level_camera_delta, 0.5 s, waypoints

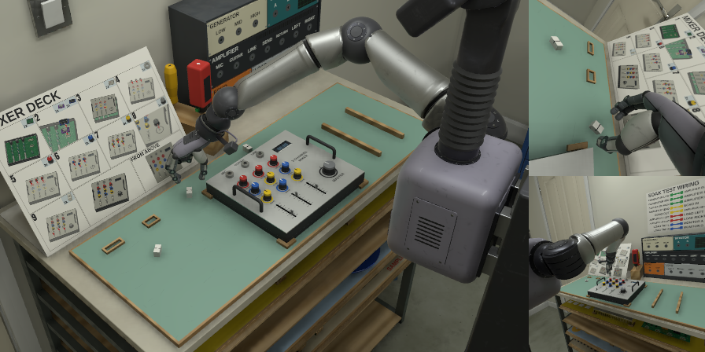R -165 905 1093, 1 100 -1, -100 1 -8, 38, tips 12 13 105, 20 65 105, 5 64 105, -8 34 55. Base. Camera 970, 0 64 77, 100 0 0

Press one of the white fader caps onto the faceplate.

R494520500500502501501t500499500i500500500m500500500r500500500 B500500500
